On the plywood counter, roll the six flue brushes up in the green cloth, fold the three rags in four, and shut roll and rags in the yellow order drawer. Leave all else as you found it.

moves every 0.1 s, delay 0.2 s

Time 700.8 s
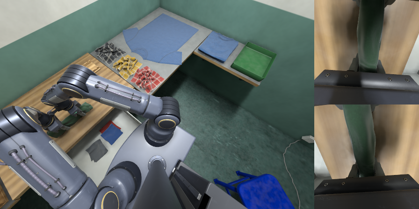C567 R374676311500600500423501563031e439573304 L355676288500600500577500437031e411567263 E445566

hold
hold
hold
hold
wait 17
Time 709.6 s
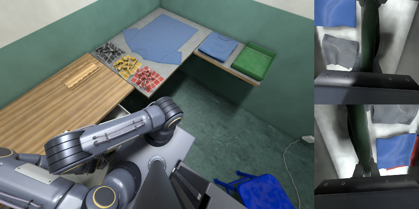C567 R431715266488599511424484563017e446580250 L412715242488599510576516437021e382588240 E445566

R500508500500501501500 L501509500501501501500
R500506500 L501506500
R501504500 L501503500
hold
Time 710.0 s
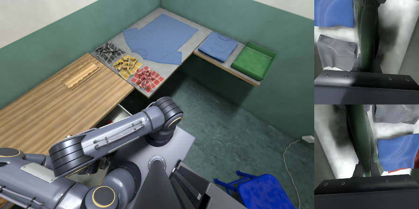C567 R431719266487598511424482563017e446584248 L412719241487598511576518437021e381594239 E445566

L501500501
hold
hold
hold
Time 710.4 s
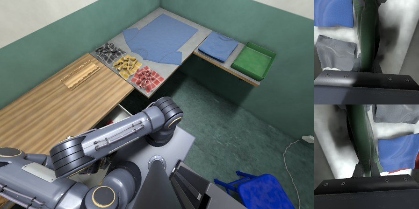C567 R431719266487598511424483563017e445584248 L412719242487598511576518437021e381594240 E445566

hold
hold
hold
hold
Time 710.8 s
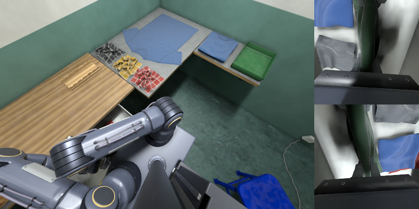C567 R431719266487598511424483563017e445584249 L412719242487598511576518437021e381594240 E445566

hold
hold
hold
hold
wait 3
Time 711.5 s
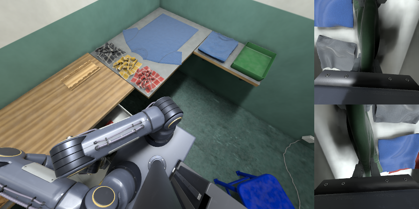C567 R431719266487598511424483563017e445584248 L412719242487598511576518437021e381594240 E445566

hold
hold
hold
hold
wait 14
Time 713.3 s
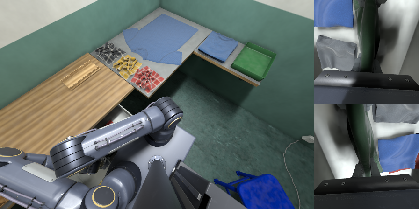C567 R431719266487598511424483563017e445584248 L412719242487598511576518437021e381594240 E445566

hold
hold
hold
hold
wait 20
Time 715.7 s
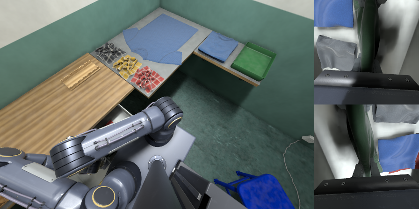C567 R431719266487598511424483563017e445584248 L412719242487598511576518437021e381594240 E445566

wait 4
R501500500500500500523 L502499500500500500519
R502501499 L503500499499500499500
R503501498499500499500 L504500498498500499500
R504501497498500498500 L504500497498500499500
R504500497498500498500 L504500497498500498500
R504500498498500498500 L504500497
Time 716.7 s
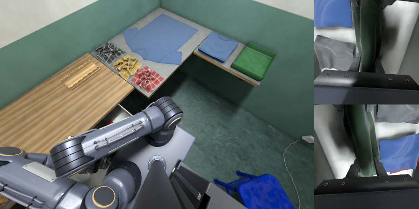C567 R432720265488599510424484563040e445584250 L413720241488599510576515437040e382594241 E445566

R504500498 L503500498499500499500
R503500499499500499500 L502500499499500499500
hold
L501499500
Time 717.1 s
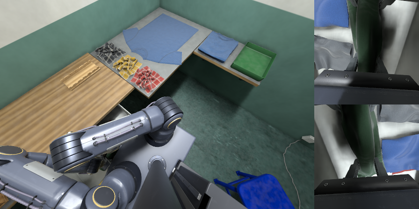C567 R433720264490599508424487564040e444584252 L414720240490599508576512437040e382594241 E445566

hold
hold
hold
hold
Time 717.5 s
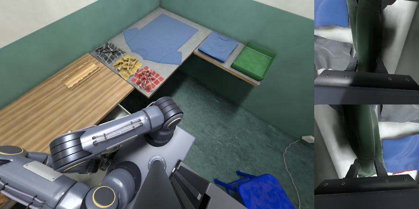C567 R433720264491599508424488564040e443584252 L414720240491599508576512437040e382594241 E445566

hold
R501500501
hold
hold
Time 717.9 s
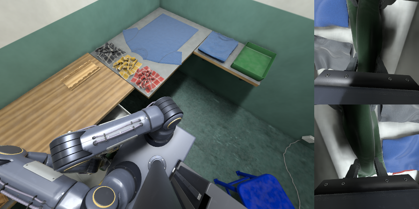C567 R433720264491599508424488564040e443584252 L414720240491599508576512437040e382594241 E445566

hold
R502499500499500499520 L502499500499500499520
R503499499498500498500 L502499499498500498500
R503498498498500498500 L503498499498500498500
